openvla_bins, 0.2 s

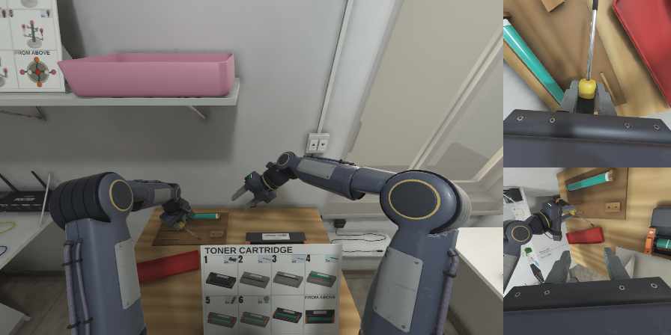R -37 122 648, -71 57 41, 71 57 41, 52. L -313 250 792, -7 72 69, -52 56 -65, 26. Base. Camera 764, 0 -81 -59

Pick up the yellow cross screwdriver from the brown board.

128 128 128 128 128 128 121 144 122 120 141 175 178 41 128 128 128
